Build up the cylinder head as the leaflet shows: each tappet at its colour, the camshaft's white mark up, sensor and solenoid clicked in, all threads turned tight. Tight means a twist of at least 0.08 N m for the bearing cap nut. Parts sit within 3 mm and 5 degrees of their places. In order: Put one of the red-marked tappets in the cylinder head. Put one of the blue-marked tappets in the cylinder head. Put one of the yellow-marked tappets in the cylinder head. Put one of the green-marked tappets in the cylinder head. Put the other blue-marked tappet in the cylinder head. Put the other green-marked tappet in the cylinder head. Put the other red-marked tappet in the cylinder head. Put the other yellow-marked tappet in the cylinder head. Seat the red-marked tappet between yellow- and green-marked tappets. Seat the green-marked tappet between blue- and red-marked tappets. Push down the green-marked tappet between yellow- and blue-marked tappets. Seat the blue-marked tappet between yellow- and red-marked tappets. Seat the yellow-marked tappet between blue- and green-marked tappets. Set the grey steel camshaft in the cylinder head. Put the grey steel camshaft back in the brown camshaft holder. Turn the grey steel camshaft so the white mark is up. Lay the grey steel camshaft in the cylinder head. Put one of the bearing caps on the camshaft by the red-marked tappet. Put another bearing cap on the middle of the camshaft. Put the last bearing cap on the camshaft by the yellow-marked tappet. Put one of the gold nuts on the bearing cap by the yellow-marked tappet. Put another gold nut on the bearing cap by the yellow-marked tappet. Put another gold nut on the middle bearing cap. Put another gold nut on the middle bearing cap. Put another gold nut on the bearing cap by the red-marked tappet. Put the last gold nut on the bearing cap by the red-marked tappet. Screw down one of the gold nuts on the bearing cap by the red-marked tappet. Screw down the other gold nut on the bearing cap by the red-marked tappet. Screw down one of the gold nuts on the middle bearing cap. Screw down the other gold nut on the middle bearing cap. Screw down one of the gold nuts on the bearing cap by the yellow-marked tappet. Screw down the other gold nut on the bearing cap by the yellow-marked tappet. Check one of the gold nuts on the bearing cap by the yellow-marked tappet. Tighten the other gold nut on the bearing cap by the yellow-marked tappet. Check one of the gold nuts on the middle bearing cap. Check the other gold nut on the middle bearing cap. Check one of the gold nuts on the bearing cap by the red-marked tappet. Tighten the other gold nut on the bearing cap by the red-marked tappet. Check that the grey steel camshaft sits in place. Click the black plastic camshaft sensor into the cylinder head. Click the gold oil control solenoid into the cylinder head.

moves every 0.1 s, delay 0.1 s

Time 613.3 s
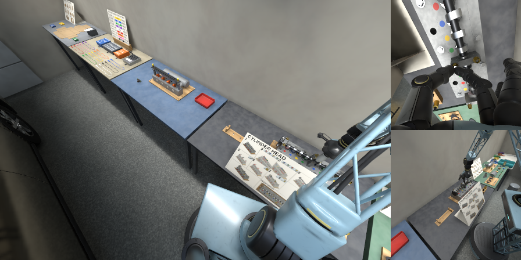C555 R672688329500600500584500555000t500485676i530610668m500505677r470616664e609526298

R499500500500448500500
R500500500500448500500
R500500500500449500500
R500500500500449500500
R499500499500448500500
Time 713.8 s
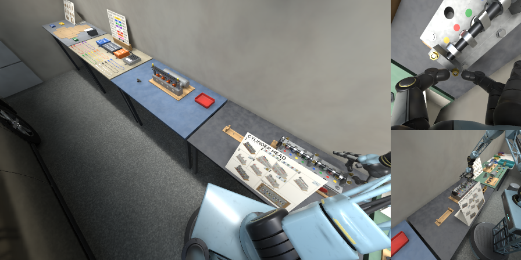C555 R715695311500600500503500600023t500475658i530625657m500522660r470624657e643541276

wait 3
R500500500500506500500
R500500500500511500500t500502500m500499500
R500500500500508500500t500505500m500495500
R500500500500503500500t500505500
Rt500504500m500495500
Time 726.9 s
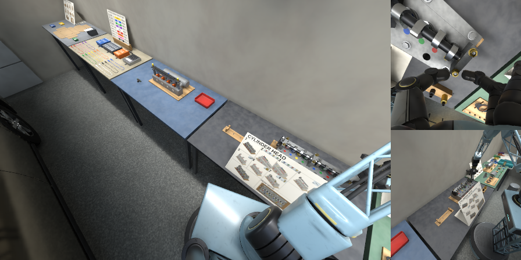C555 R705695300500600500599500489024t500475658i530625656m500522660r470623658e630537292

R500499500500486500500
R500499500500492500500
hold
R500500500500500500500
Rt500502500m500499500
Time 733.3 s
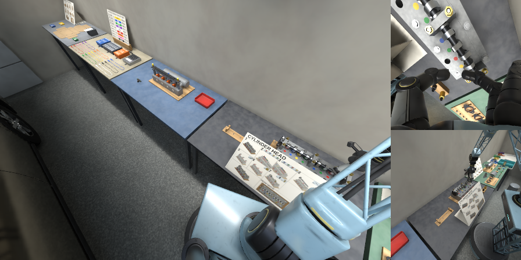C555 R691684312500600500597500524024t500475658i530623659m500522660r470625656e617527291

R484504514500464500500
R484505514500464500500
R484505514500465500500
R484504515500466500500
R484504514500468500500
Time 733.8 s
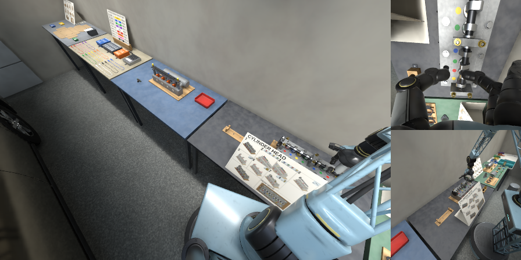C555 R682686320500600500560500580024t500475658i530623659m500522660r470625656e618526288

R484505514500472500500
R485505513500476500500
R487504512500480500500
R489505511500485501500
R491507508500489501500
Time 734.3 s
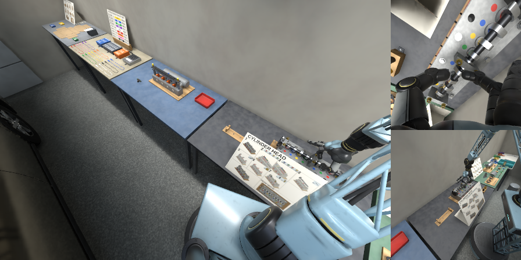C555 R674689327501600500513500599024t500475658i530623659m500522660r470625656e618526287

R494509505
R498510501
R500509500
R500508500
R500505500
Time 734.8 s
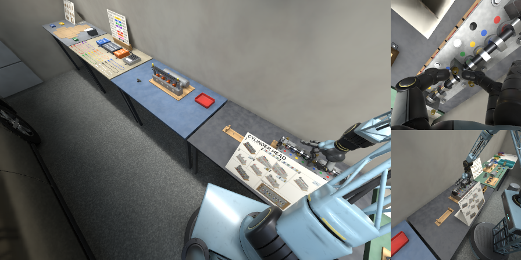C555 R672693329500600500503500600024t500475658i530623659m500522660r470625656e621528289

R500503500
hold
hold
hold
hold
hold
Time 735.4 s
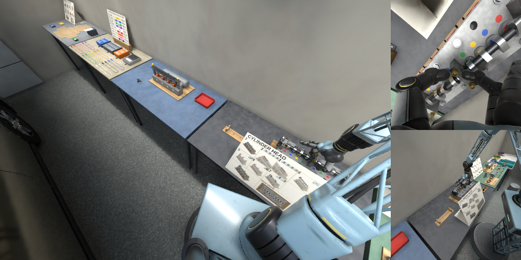C555 R672695329500600500503500600024t500475658i530623659m500522660r470625656e621529289

hold
Rt500503500i500502498m500496500
Rt500505500m500495500
Rm500495500
Rt500504500i500502498m500495500
Rt500503500m500495500
Rt500503500m500494500
Rt500498500m500494500
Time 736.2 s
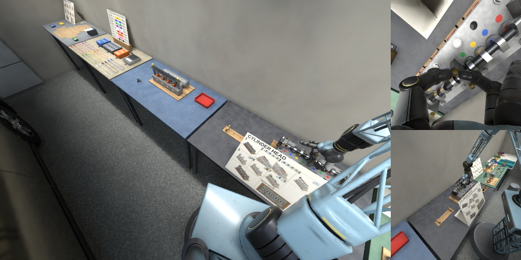C555 R672695329500600500503500600011t500481658i530622660m500515660r470625656e621529289

Rt500502498m500495497r500499501
Rt500509494i500499500m500485490r500494505
Rt500516490i500496503m500476482r500493506
R500500499500504500500t500517490i500493505m500474481r500492506
R500499499500511500500t500518490i500494504m500473481r500492506
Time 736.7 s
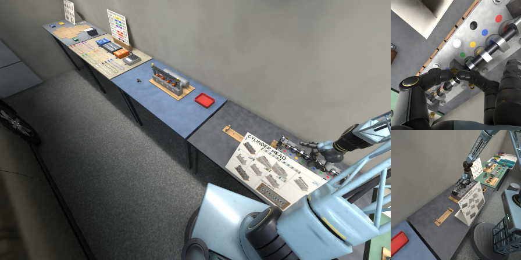C555 R672695329500600500504500600006t500482657i530615665m500512659r470619661e621529289

R500499499500516500500i500497502r500492506
R500500500500518500500i500499500r500492505
R500500500500519500500m500472480r500492505
R500500500500519500500r500492505
R500500500500518500500i500504497r500492505e492500511
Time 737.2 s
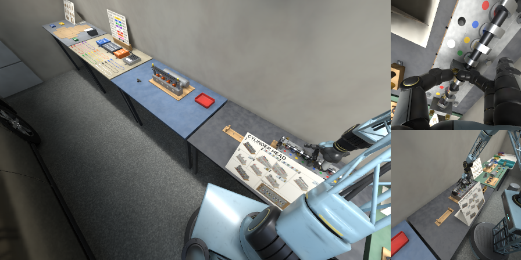C555 R672695329499600500535500594006t500483657i530603673m500512660r470607670e619529292

R500500500500518500500r500492505
R500500500500519499500r500492504
R500501500500519499500
R499501500500519500500
R500501500500519500500
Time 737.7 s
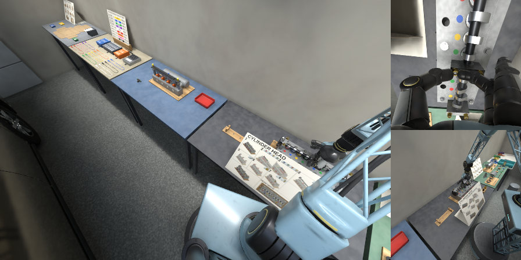C555 R672695329500600500564500577007t500483658i530602674m500513661r470596676e615529297

R500501500500515500500
hold
hold
Rt500513492i500505497m500477485r500499500
Rt500505498i500502499m500491496
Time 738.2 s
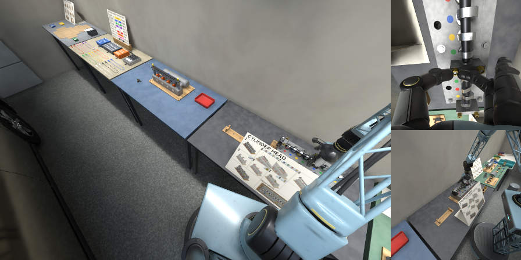C555 R672695329500600500576500565007t500483658i530602674m500513661r470596676e614529299

Rt500499500i500501500m500500501r500501500
Ri500499500m500501500r500501500
Rt500499500
Rt500499500i500497502m500501500
Rt500497500i500501500m500504500r500505497
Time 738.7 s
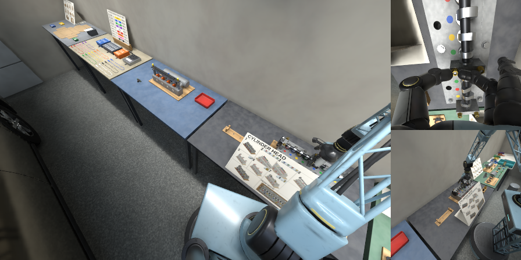C555 R672695329500600500576500565009t500481658i530601674m500514661r470596676e614529299

Rt500493500i500510494m500508499r500513493
Rt500491501i500511493m500510499r500517490
Rt500495500i500515489m500505499r500516490
Rt500499500i500509493r500515489
Ri500507494m500499500r500511491
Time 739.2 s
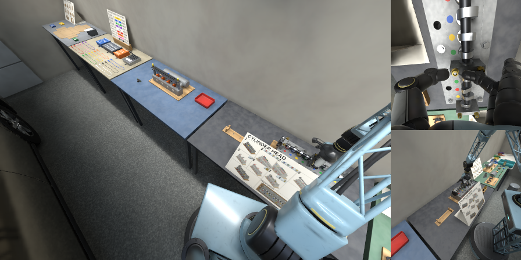C555 R672695329500600500576500565026t500474658i530614666m500523660r470615665e614530299

Rt500502500i500508493r500507494
Rt500501500i500507494r500504497
hold
Ri500503498
hold
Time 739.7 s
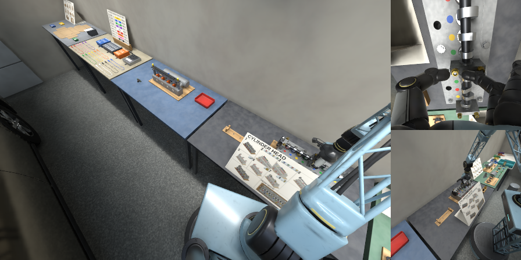C555 R672695329500600500576500565024t500475658i530624658m500522660r470625657e614530299

hold
hold
hold
hold
R500493501
R501486502500498500500
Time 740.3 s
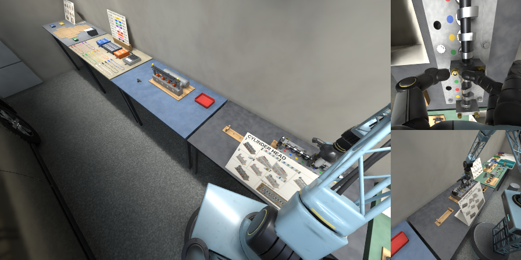C555 R672695329500600500576500565024t500475658i530623658m500522660r470625657e614530299

R504482505500491500500
R508483508500483500500
R510490511500476500500
R510497512500471500500
R510502512500470500500
